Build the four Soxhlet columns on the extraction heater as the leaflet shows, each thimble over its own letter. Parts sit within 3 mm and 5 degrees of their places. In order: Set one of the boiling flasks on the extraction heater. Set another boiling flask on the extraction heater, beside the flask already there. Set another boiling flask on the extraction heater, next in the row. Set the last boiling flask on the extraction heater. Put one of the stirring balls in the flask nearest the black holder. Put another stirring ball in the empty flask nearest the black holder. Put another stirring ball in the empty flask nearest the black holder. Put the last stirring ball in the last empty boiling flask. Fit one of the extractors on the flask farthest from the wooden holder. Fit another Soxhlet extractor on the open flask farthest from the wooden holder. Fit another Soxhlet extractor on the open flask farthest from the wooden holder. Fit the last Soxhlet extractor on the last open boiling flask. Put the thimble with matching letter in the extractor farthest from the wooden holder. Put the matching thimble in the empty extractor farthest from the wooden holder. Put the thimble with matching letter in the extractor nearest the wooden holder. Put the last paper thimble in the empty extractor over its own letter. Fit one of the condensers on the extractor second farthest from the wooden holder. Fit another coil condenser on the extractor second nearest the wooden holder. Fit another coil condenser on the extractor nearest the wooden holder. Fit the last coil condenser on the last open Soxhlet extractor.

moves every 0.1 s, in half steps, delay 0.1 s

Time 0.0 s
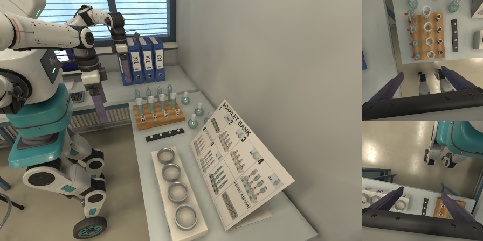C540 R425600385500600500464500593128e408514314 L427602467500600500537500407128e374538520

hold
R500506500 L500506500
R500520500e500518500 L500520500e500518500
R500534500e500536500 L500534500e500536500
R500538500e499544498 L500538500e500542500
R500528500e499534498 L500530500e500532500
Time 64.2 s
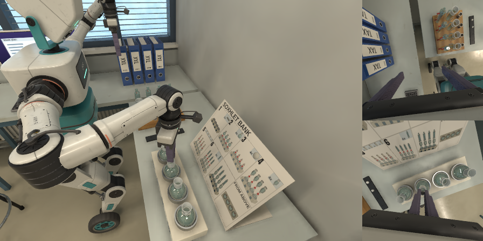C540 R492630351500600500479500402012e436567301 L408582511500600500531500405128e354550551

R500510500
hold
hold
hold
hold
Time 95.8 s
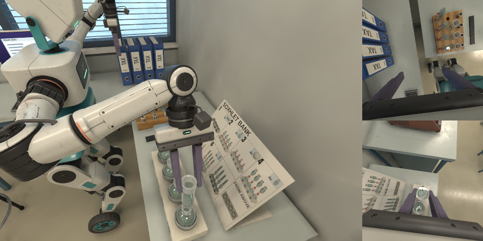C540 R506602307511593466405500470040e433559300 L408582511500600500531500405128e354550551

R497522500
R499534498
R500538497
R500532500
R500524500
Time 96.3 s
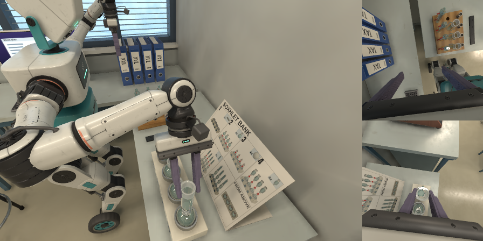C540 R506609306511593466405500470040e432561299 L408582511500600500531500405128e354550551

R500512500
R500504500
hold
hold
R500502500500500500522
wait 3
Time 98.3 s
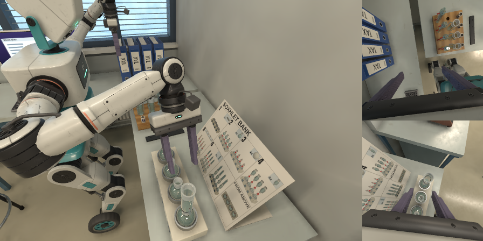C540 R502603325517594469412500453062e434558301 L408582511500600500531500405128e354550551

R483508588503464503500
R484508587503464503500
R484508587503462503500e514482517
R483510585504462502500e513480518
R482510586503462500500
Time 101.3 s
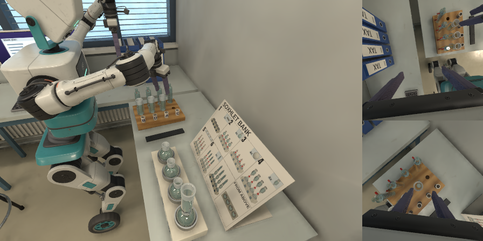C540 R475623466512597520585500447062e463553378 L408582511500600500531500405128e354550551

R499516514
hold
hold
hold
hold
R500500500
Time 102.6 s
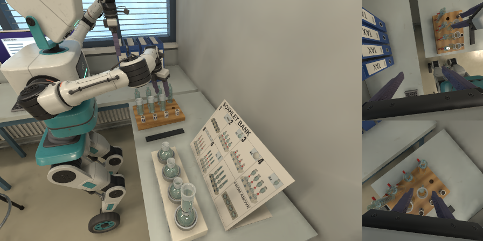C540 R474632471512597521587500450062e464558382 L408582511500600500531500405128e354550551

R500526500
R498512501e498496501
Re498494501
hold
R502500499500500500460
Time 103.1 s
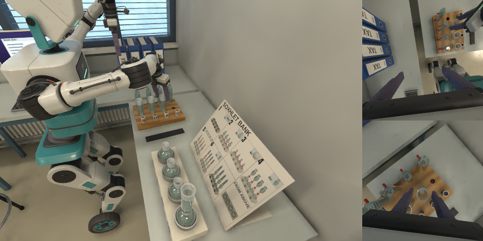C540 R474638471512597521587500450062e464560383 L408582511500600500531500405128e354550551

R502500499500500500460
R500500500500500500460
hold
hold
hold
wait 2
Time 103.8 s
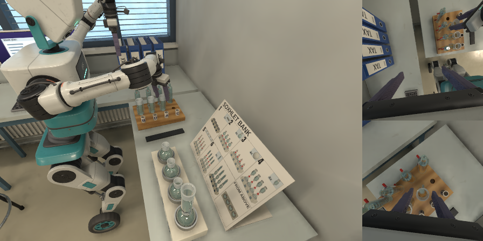C540 R474638471512597521587500450053e464560383 L408582511500600500531500405128e354550551

R500500500500500500460
R500500500500500500490
R500500500500500500490
R500500500500500500490
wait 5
R500484500
R502464499
R504444492500504500500
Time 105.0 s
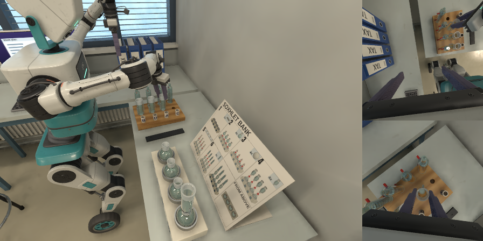C540 R474635471512597521587500450040e464560383 L408582511500600500531500405128e354550551

R507432484500508500500
R516432466498520501500
R526440447498530501500
R531452434500536500500
R533462430500538500500
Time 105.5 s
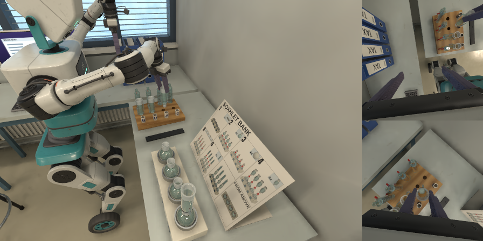C540 R479619462516597519577500436040e463551376 L408582511500600500531500405128e354550551

R533472427498538501500
R533476427498538501500
R532480426499538498500
R530482424499538498500e491482450
R530484424498538501500e490484451
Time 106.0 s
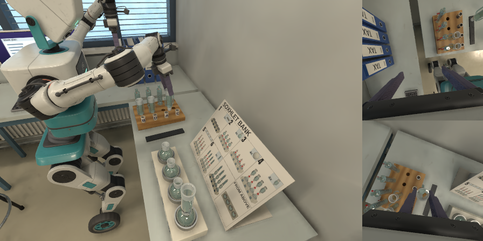C540 R487612442522597512549500413040e462545361 L408582511500600500531500405128e354550551

R529484426498538501500e490488451
R528488421500538500500e490492451
R526488423500538500500
R525488421500536500500
R522488421497536500500
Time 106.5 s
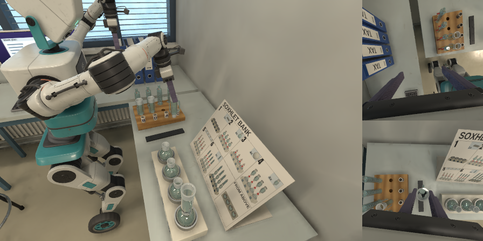C540 R495608419524597504512501401040e459543344 L408582511500600500531500405128e354550551

R521488419497538500500
R518490419498538501500
R516490420500538500500
R515490419500538500500
R512490419499538498500e478498458
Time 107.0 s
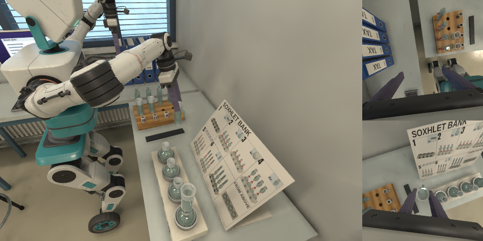C540 R499605399524597496479501402040e455543334 L408582511500600500531500405128e354550551

R509490418497538500500e478498461
R507490418498538501500e479502460
R507490418500538500500
R505492417500538500500
R504492418498538501500
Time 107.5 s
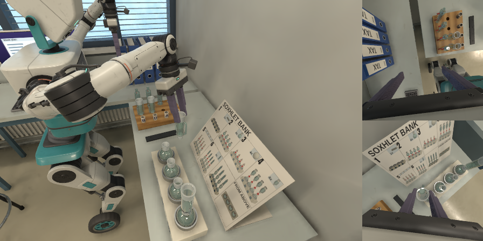C540 R501603377521597488446501416040e449544322 L408582511500600500531500405128e354549551

R501492418497538500500
R500490416499538498500
R498492418500536500500
R498492418498538501500
R497492419498538501500e477510473
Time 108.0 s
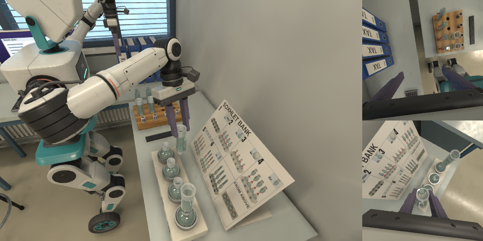C540 R501601354515597481420500440040e443548312 L408582511500600500531500405128e354550551

R495492417500536500500e474508472
R494494416499534498500
R495498417497530500500
R495508439498518501500
R497516463500508500500
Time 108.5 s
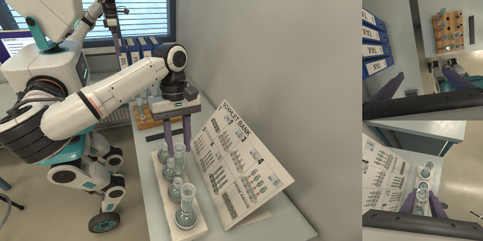C540 R500600332508597477405500468040e436552305 L408582511500600500531500405128e354550551

R500512484
hold
hold
R498500501
hold
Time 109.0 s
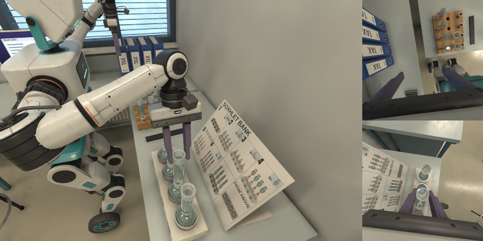C540 R500602329508597477405500469040e435555302 L408582511500600500531500405128e354550551

hold
hold
R500510500
R499522498
R499532498
R500536500
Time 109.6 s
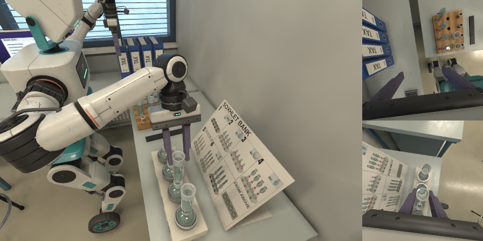C540 R499604328507597477405500469040e434556302 L408582511500600500531500405128e354550551

R500534500
R500524500
R498512501
R498504501
hold
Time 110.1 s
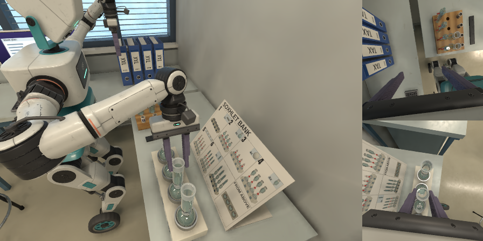C540 R499611328508597477405500469040e434559301 L408582511500600500531500405128e354550551

hold
R500502500500500500522
hold
hold
hold
hold
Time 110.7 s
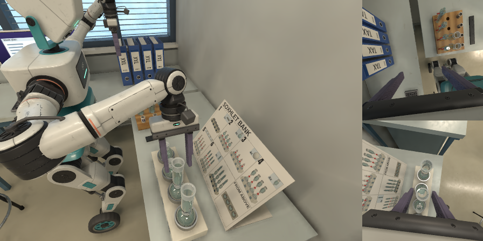C540 R499612329508597477405500469062e434559301 L408582511500600500531500405128e354550551

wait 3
R500482500
R497462505
R489452525500494500500
R481454542498486501500
R476472555497476500500e502478509
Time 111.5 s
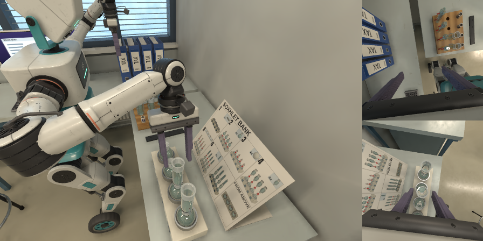C540 R498605331508597477405500468062e435557302 L408582511500600500531500405128e354550551

R472492560499468498500e500484506
R471504561500464500500
R474508562498464501500
R474510562498464501500
R472510563500462500500
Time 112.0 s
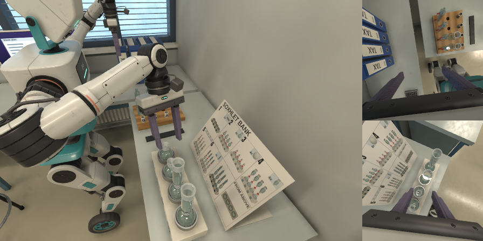C540 R491602347515596479419500442062e435553304 L408582511500600500531500405128e354550551

R474510562502462499500
R472510560500464500500
R471510561500464500500e509484513
R472510563500464500500
R474512562500464500500
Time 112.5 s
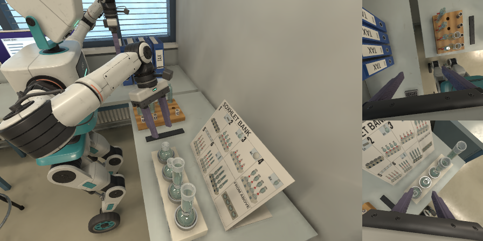C540 R484605364523596484444500417062e438550307 L408582511500600500531500405128e354550551

R474512562502462499500
R474512562502462499500
R472512560502464499500
R471512561500464500500e514482525
R472512563499462498500
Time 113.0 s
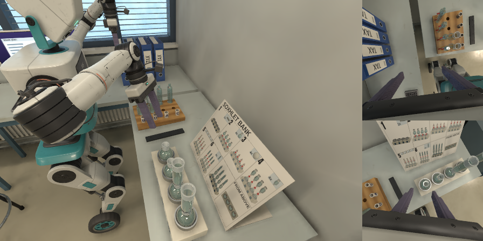C540 R477608381528596493475500403062e442547312 L408582511500600500531500405128e354549551

R474512562500462497500
R474512562502464499500
R472512560503464500500
R471512561502464499500
R474512562502464499500e517488535
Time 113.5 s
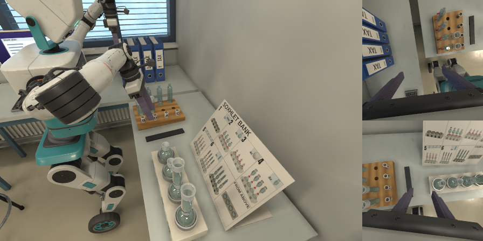C540 R469611398530595503510500401062e447543321 L408582511500600500531500405128e354550551

R472512563502462499500e517488535
R471512561502462499500e518492537
R471512561502462499500e520496538
R474512562502464499500e518498540
R474512562503464500500e517500541
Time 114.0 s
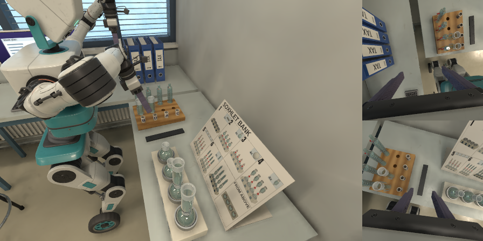C540 R462615415529595514544499410062e453540332 L408582511500600500531500405128e354549551

R471512561503464500500
R471510561502462499500
R471510561502462499500
R471512561503464500500
R471512561503464500500
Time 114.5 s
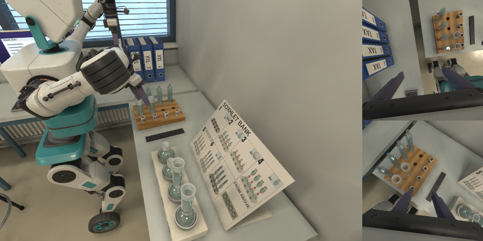C540 R454618432523594523572499431062e458541344 L408582511500600500531500405128e354550551

R471510561503462500500
R472512560504464499500
R472512563504464499500e509510548
R471514564502466499500e507508554
R469518563502470499500e507514557
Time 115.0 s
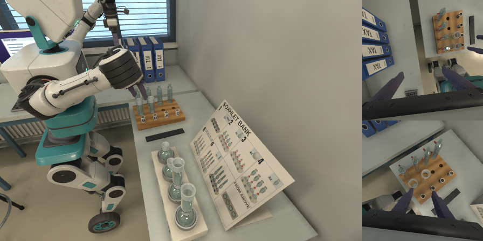C540 R447621449514594532591500460062e462544357 L408582511500600500531500405128e354549551

R476524549503482500500e505516546
R486524530503492500500
R495516512
R500504503
R500500500500500500500
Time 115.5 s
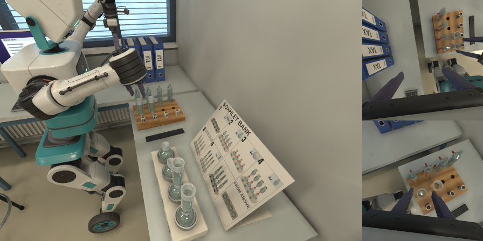C540 R441627460509593535597500474062e463547368 L408582511500600500531500405128e354550551

hold
hold
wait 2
R502514499
R499528498
R499540498
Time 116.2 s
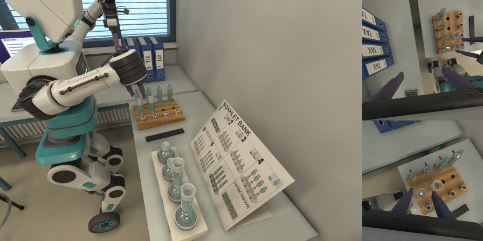C540 R442629459509593535597500474062e463548369 L408582511500600500531500405128e354550551

R500544500
R500538500
R500524500
R500512500
hold
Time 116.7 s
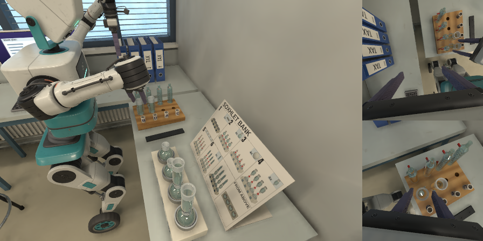C540 R442638459509593535597500474062e464553371 L408582511500600500531500405128e354550551

hold
R500498500500500500460
R500498500500500500460
R500500500500500500460
hold
hold
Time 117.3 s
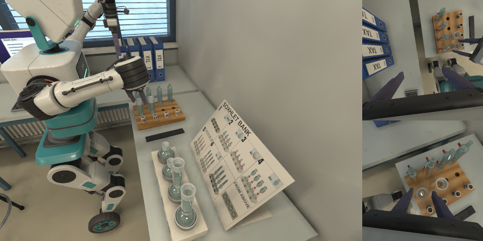C540 R441638459509593535597500474053e464553371 L408582511500600500531500405128e354550551

R500500500500500500460
R500500500500500500490
R500500500500500500490
R500500500500500500490
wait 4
R500484500
R500464500
R502444499500504500500
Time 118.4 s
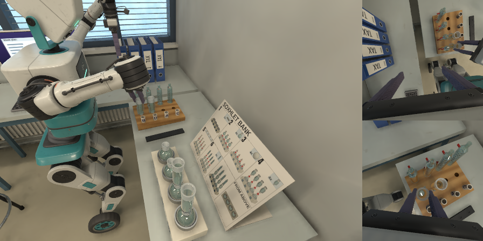C540 R441634459509593535597500474039e464551370 L408582511500600500531500405128e354550551

R503432495500510500500e487460485
R509432482500520500500e483454480
R515440469500530500500
R522454455500536500500
R527468445498536501500 L500500500
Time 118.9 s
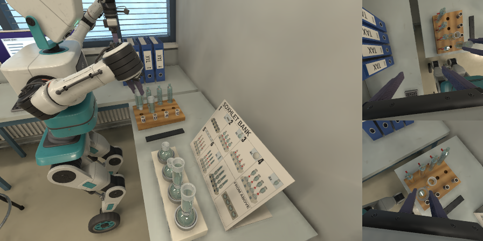C540 R444619455515593533590500457039e461543365 L408582511500600500531500405128e354550551

R529478441498536501500
R530482440500538500500
R530484440499538498500
R530486440499538498500e484482456
R531486437500538500500e481484453
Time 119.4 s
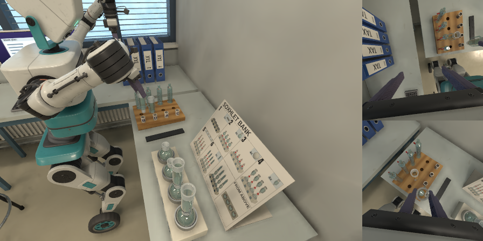C540 R452613438526593525570500429039e458538352 L408582511500600500531500405128e354550551

R531484437498538501500
R531486437497538500500
R530486440499538498500
R529486439500536500500
R529486439498536501500
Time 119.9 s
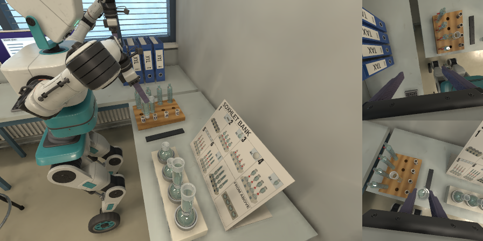C540 R460609421533593515540500408039e453536340 L408582511500600500531500405128e354550551

R531486437499538498500
R529484439499538498500e480496464
R529486439500538500500e480498464
R531486437498538501500
R531486437499538498500
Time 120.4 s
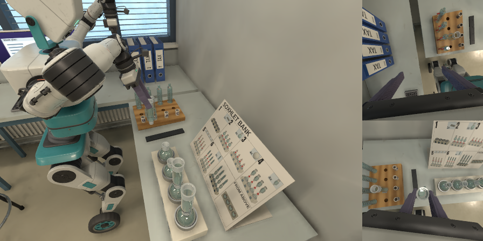C540 R468605404535593503506501400039e448536329 L408582511500600500531500405128e354550551

R529486439499538498500
R530486440500538500500
R529488439500536500500
R531490437499536498500
R531490437497538500500e485504479
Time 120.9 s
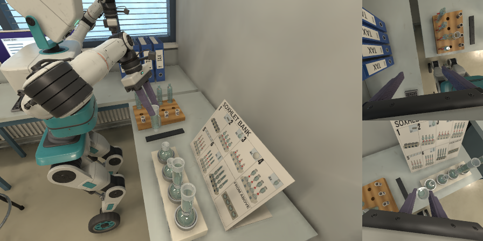C540 R477602385534593489468501405039e444540318 L408582511500600500531500405128e354550551

R529490439498538501500
R529490439499538498500
R528492437499538498500
R528494437500538500500
R531494437499536498500
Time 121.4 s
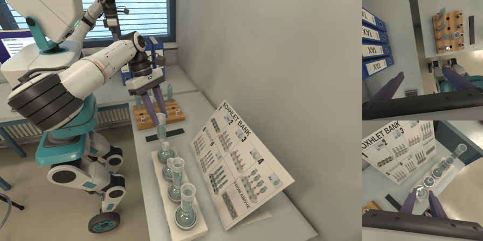C540 R483600370528594478439500421039e441542314 L408582511500600500531500405128e354550551

R531494437499536498500
R529496436499536498500e491506487
R529500436499532498500
R524510451500520500500
R514520470500508500500
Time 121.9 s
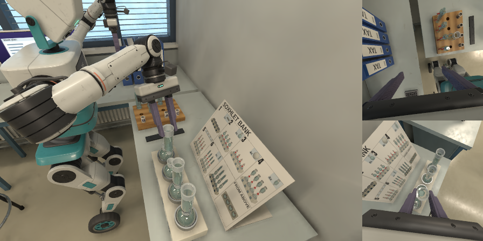C540 R491599352520593471417500444039e439545310 L408582511500600500531500405128e354550551

R507514486
hold
hold
hold
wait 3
R500510500
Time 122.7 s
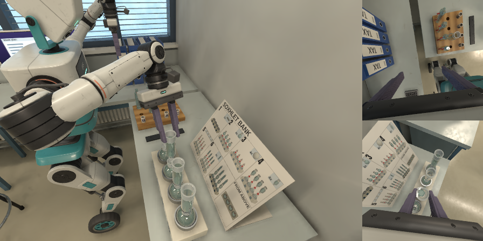C540 R493602350520593470416500445039e438548308 L408582511500600500531500405128e354550551

R498522501
R497534500
R499538498
R502534499
R500524500
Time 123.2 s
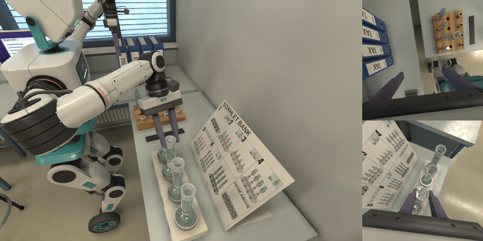C540 R492609350520593470416500446039e439550307 L408582511500600500531500405128e354550551

R498512501
hold
R500502500
hold
R500502500500502500523
hold
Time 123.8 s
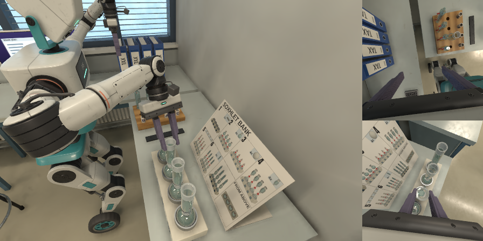C540 R492611350520593470416500446039e439551307 L408582511500600500531500405128e354550551

hold
hold
hold
hold
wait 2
R500480503
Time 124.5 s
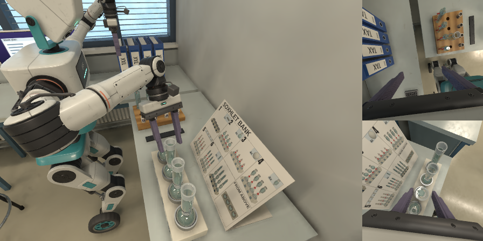C540 R492612350520593470416500446062e439551307 L408582511500600500531500405128e354550551

R498462510500498500500
R490454532500488500500e501470517
R481460555500478500500
R477480575500464500500
R476500586498452501500
